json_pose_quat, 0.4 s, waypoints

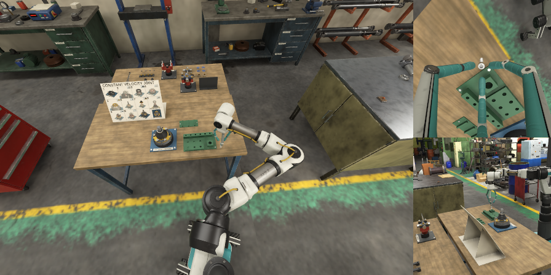R 86 -657 87, 1 0 -100, 75 66 1, 32, tips 0 -23 199, 19 11 200, -19 11 199. Base. Head -76 56. Camera 43 -80 987, 14 -54 -83, -97 -24 0
{"arm": {"position": [0.086, -0.657, 0.087], "rotation": [0.003, 0.410, 0.912, 0.001], "gripper": 0.032, "thumb": [0.000, -0.023, 0.199], "index": [0.019, 0.011, 0.200], "middle": [-0.019, 0.011, 0.199]}, "base": [0.000, 0.000, 0.000], "head": [-1.325, 0.977]}

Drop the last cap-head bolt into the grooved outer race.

{"arm": {"position": [0.085, -0.658, 0.059], "rotation": [0.001, 0.414, 0.910, -0.001], "thumb": [0.000, -0.022, 0.200], "middle": [-0.019, 0.012, 0.199]}}
